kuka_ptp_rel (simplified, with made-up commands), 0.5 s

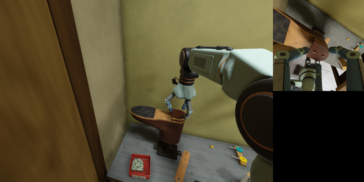R joints 10 13 76 2 81 106, 488 -77 302, 1 1 -100, -43 -90 -1, 61, tips 0 -37 143, 33 20 143, -33 20 143. Torso joints 216. Base. Head -9 29. Camera 66 196 668, 86 -14 -49, -16 -99 0

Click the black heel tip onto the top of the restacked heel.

PTP_REL {A1 3.18, A2 -22.36, A3 34.52, A4 2.48, A5 -32.36, A6 -5.08}
GRIP(62.9)
SET_thumb({thumb_x 0.0, thumb_y -0.9, thumb_z -2.0})
SET_index({index_x 1.5, index_y 0.4, index_z -1.7})
SET_middle({middle_x -1.4, middle_y 0.3, middle_z -1.7})
